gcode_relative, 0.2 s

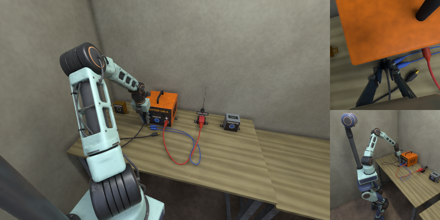R 551 216 57, 23 2 -97, 13 -99 1, 20. Base. Camera -96 -191 700, 74 31 -60, 38 -93 -1

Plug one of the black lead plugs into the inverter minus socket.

G91 G1 X7.8 Y0.9 Z0.8 A0.2 B-0.3 C0.0 S0.0
M100 (base) -0.3 0.0 0.0
